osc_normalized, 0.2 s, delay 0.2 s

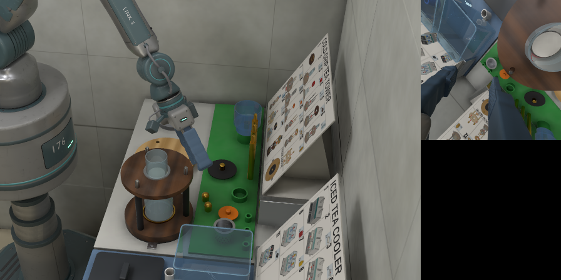R 598 -30 233, 46 -8 -88, -62 68 -39, 64. Base. Camera 1070 -1076 1213, -30 72 -63, 92 40 2

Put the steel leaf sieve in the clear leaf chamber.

[0.101, -0.001, -0.143, -0.074, 0.194, -0.061, -0.48, 0.000, 0.000, 0.000]
